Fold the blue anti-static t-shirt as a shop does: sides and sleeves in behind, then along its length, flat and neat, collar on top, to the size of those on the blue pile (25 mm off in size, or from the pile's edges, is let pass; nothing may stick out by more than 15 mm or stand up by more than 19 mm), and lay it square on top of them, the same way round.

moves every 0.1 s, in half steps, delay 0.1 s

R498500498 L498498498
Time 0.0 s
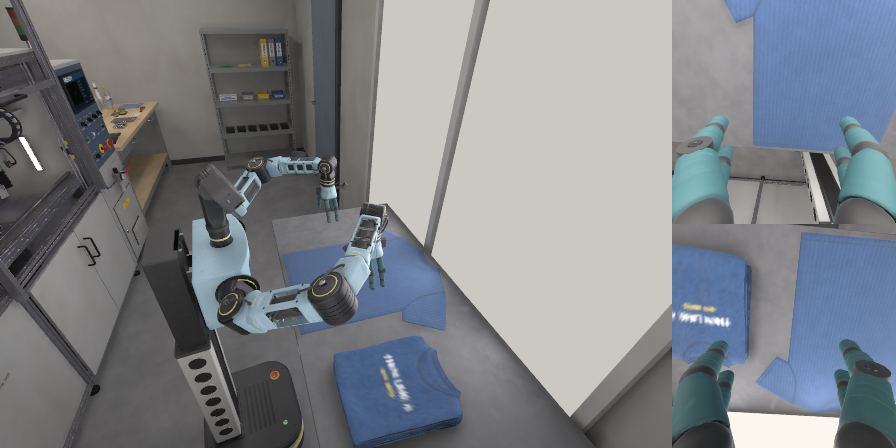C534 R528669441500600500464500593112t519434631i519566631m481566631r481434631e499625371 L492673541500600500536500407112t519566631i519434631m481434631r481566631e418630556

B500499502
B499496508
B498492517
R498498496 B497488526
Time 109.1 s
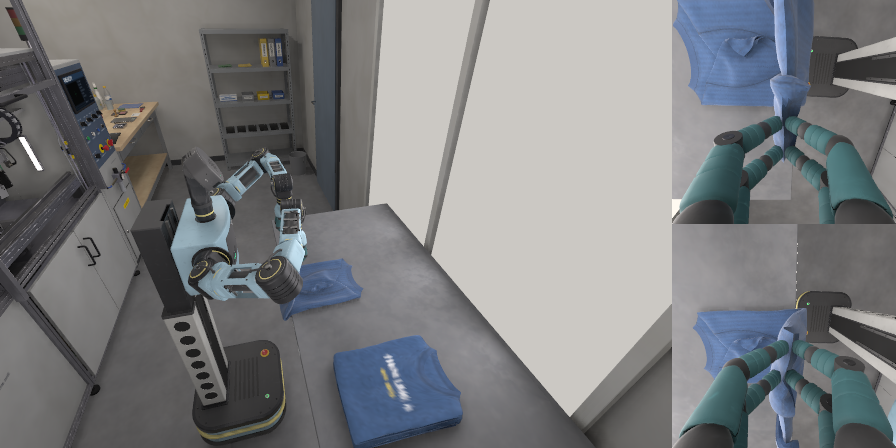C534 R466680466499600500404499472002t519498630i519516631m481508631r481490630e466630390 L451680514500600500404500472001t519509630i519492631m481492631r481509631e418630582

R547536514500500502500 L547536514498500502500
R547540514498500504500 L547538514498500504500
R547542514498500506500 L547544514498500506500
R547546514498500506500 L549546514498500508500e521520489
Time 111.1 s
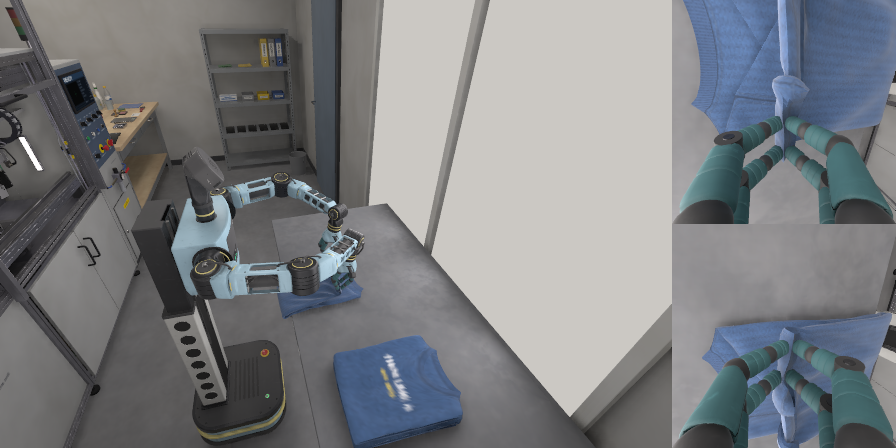C534 R507721478479598494406478473002t519498630i519516631m481508631r481491630e476653418 L493721526479597494406478473001t519509630i519492631m481493631r481509631e438653567

R530534509500500502500 L530536509500500502500
R526532509500500502500 L528532507500500502500
R524528507 L524530507500500502500
R520524507498502502500 L520524505500500502500
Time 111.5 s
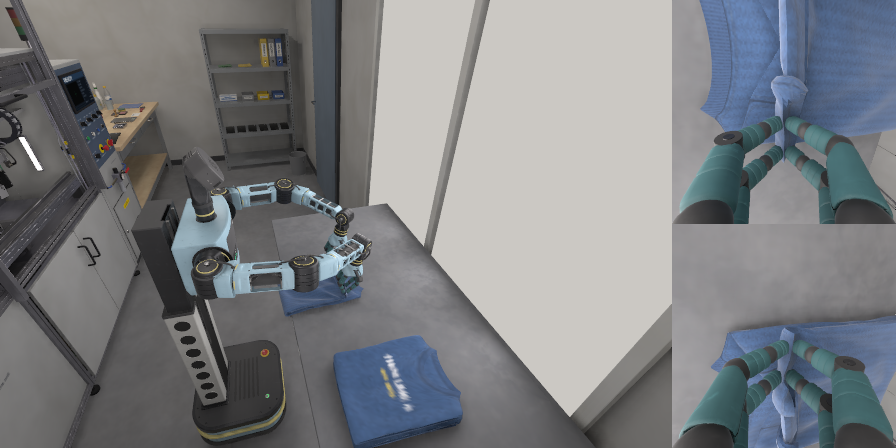C534 R513727480476597493407475473002t519498630i519516631m481508631r481491630e476658427 L499727528476597493407475473000t519509630i519492631m481493631r481509631e442658560

R512516503 L512516503
hold
R498500500500500498500
hold
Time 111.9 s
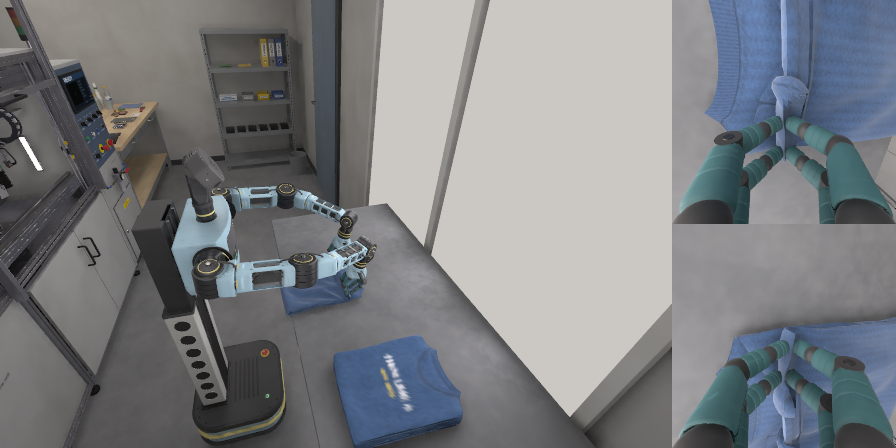C534 R516731480474596493407473474002t519498630i519516631m481508631r481491630e474662434 L502731529475597493407474473000t519509630i519492631m481493631r481509631e444661555

R498498498
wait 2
Rt500524483m500460469r500537472 Lt500473483i500538470r500462471
R496500498t500513490i500470483m500471481r500527483 L496500500t500483490i500527482m500527482r500473482
R498502500t500492499i500492496m500497496r500502497 L498502500t500503498i500502496m500502496r500497496
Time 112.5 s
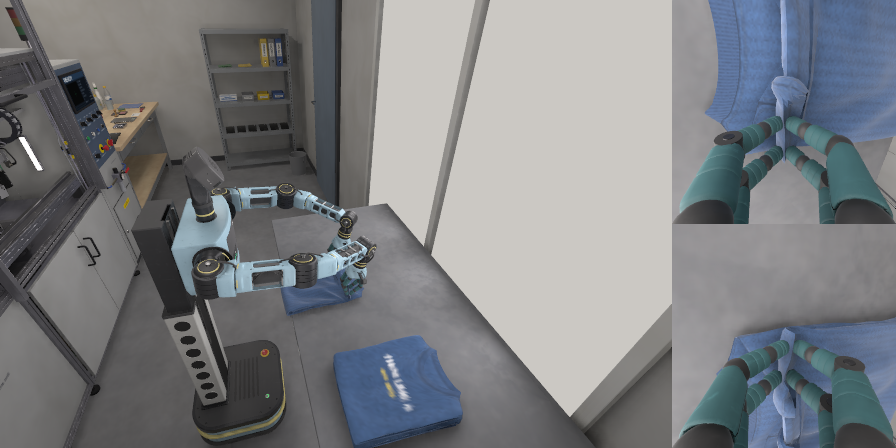C534 R516731481475597493407474473002t519498630i519516631m481508631r481491630e474662434 L502731529475597493407474473000t519509630i519492631m481493631r481509631e444661555

Rt500476502i500510500m500517500r500484501 Lt500517500i500482500m500482500r500517500
R498502500t500475502i500515501m500521500r500480501 L500502500t500519501i500478501m500478501r500520501
R498502498t500479501i500516502m500521500r500480501 L498502502t500516501i500480501m500479501r500520501
R498504498t500493500i500508501m500510500r500491500 L498504500t500506500i500491500m500490500r500509500
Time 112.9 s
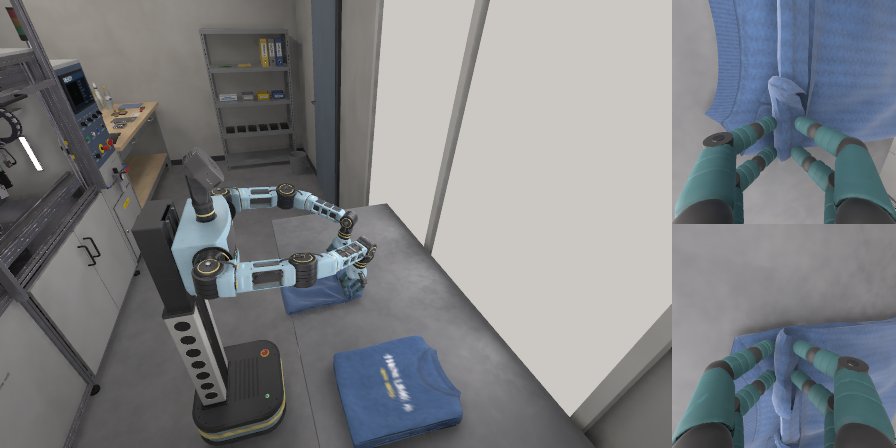C534 R516732481475597493407474473027t519478631i519521630m481520631r481480631e474662435 L502732529475597493407474473026t519522630i519480630m481480631r481520631e444661555

R498504500i500502500m500502500r500498500 L498504500t500501500i500498500m500498500r500502500
R498504500i500498500m500498500r500502500 L500504500
Rt500506499i500490498m500490498r500510498
R498502498t500510498i500483496m500484496r500517496 L498502502
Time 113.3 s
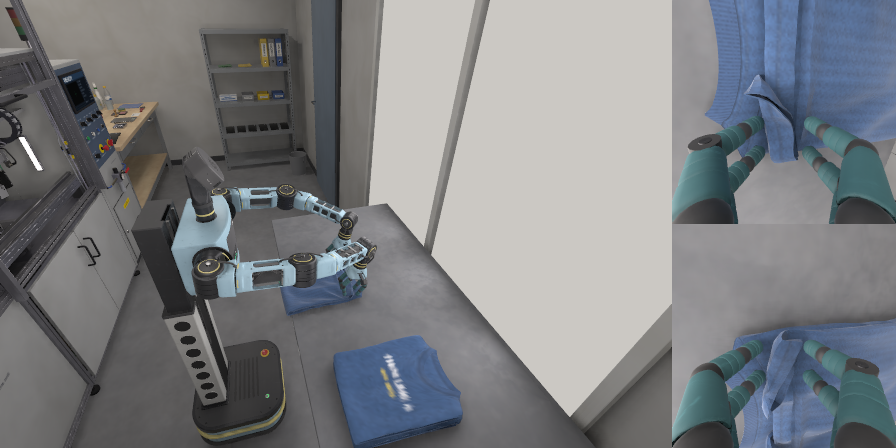C534 R517732481475597493407474473041t519471631i519528631m481529631r481471631e473663436 L502732529475597493407474473040t519528631i519472631m481471631r481529631e444662554

Rt500509498 L498500500
R502500500502500498500i500492499m500493499r500507499 L502500502500500498500
R506498502502500494500t500502500i500498501m500499501 L506498502502500496500
R510496504502500492500t500501501i500502502m500502502r500498502 L512496503502500492500
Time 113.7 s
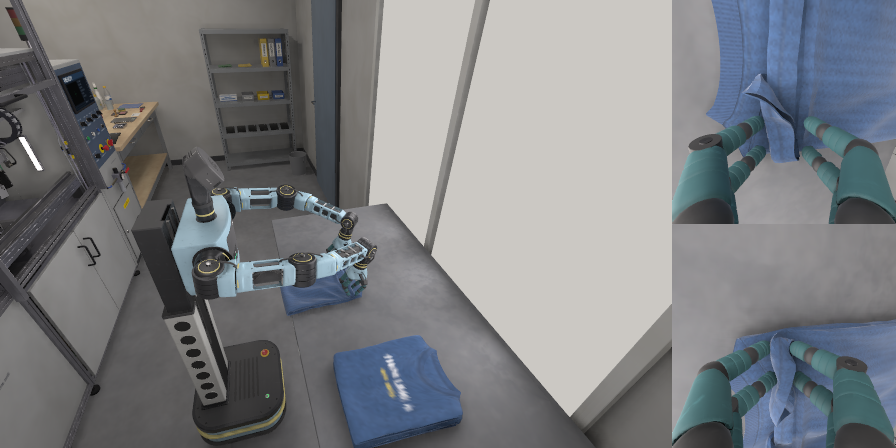C534 R517733481475597493407474473017t519480629i519513628m481515628r481486628e473663436 L503733529475597493407474473040t519528631i519472631m481472631r481528631e444662554

R514494503502500490500t500500501 L514494503504502490500
R516494503504500490500i500502501r500498501 L516494505503500488500
R516492503503500488500m500501501r500499501 L516492505503500488500
R518490503503500488500m500501501r500499501 L518490505503500488500
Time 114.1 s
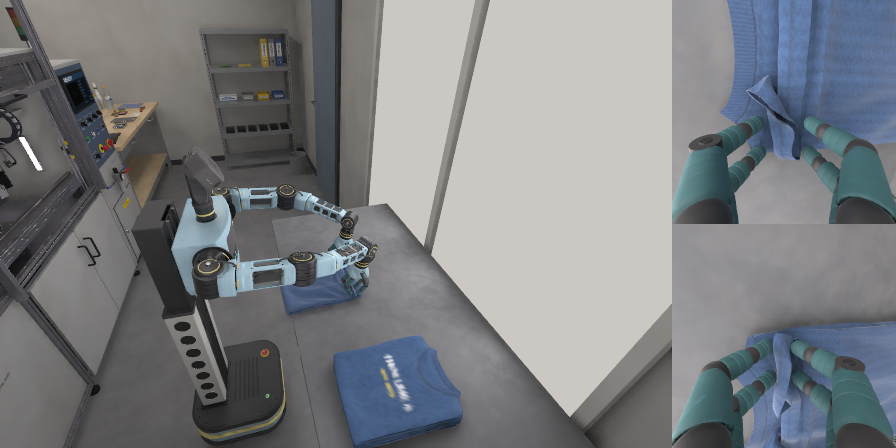C534 R520732482480598494406479473018t519481630i519515630m481517630r481484630e473663437 L506732530480598494406480473040t519528631i519472631m481472631r481528631e444661554

R518488505503500488500t500491501i500513501m500511501r500488501 L520488505503500488500
R520484505505500486500 L520486507503500488500
R518482505505500486500 L520482507503500486500
R514478503505500486500 L514480505503500486500
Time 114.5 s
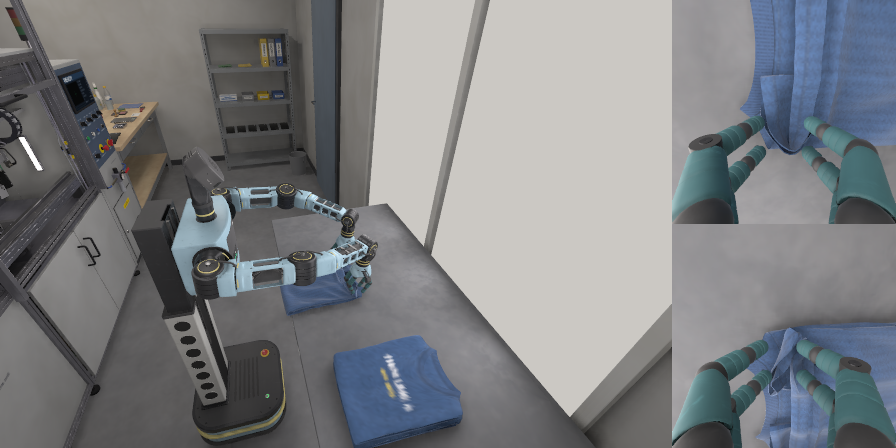C534 R524731483487599496405487473033t519474631i519524631m481524631r481476631e473662436 L510731531487599496405487472040t519528631i519472631m481472631r481528631e444660554

R508478502503500488500e505478488 L508476502503500488500
R502474500504500490500 L502474502504500490500
R498470498502500492500 L498470500502500492500
R494468496 L494468500502500494500
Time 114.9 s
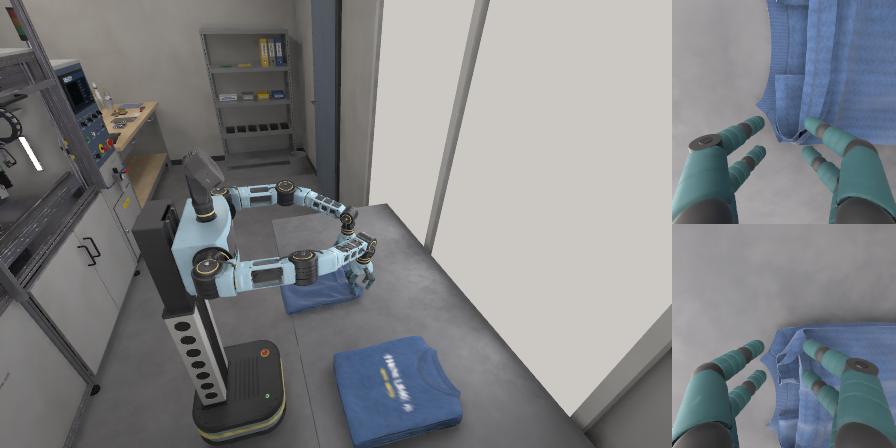C534 R527727484495600499404495472040t519472631i519528631m481528631r481472631e475658432 L513727532495600498404494472040t519528631i519472631m481472631r481528631e443657556

R492466496502500496500 L492466498502500496500
R490464496502500496500 L490466496502500496500
R488466495 L488466497
R486468495502500498500 L486468495500500496500e495478512
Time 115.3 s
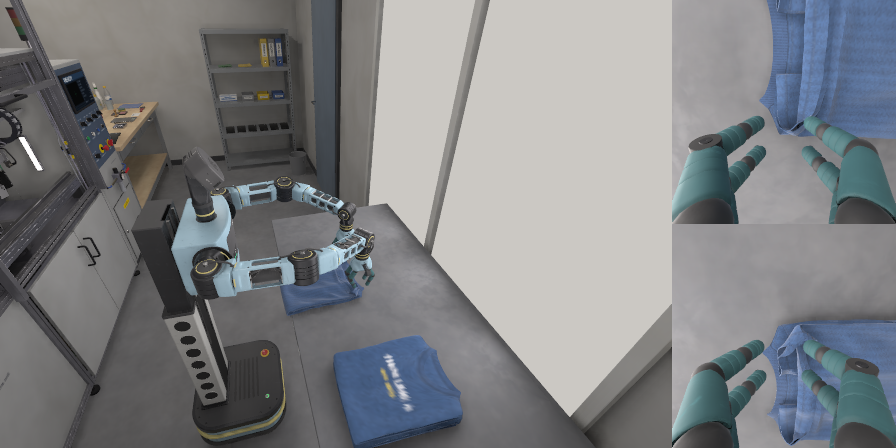C534 R526722484498600499404498472040t519472631i519528631m481528631r481472631e476653428 L512722532498600500404498472040t519528631i519472631m481472631r481528631e442654560

R486472495 L488470497
R490480496500500498500 L490480496
hold
hold
